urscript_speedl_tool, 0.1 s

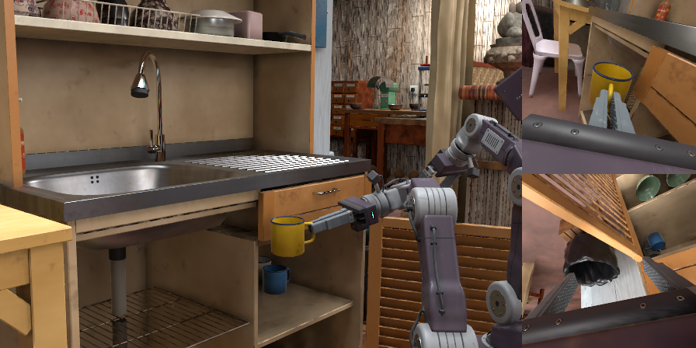R 482 280 1675, -35 74 57, -84 2 -54, 110. L 131 318 1379, -91 25 -32, -33 -1 94, 8. Camera 651, 0 14 99, 100 -1 0

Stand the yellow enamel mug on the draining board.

speedl(in_tool([0.000, 0.000, 0.000, 0.00, 0.00, 0.00]), a=5) # right
rq_move(0) # right
speedl(in_tool([0.308, -0.035, 0.001, 0.03, -0.01, -0.01]), a=5) # left
rq_move(255) # left
